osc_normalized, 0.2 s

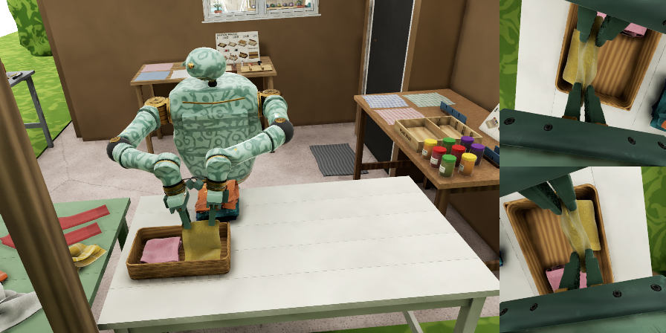R 607 -99 971, 15 19 -97, 99 -4 14, 10. L 603 -19 972, 15 -19 -97, -99 0 -15, 8. Base. Camera 1639 85 1736, -88 3 -48, 6 100 -5

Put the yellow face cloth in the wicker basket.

[-0.070, -0.003, -0.015, 0.000, 0.000, 0.000, 0.90, -0.069, 0.001, -0.017, 0.000, 0.000, 0.000, 0.91, 0.000, 0.000, 0.000]
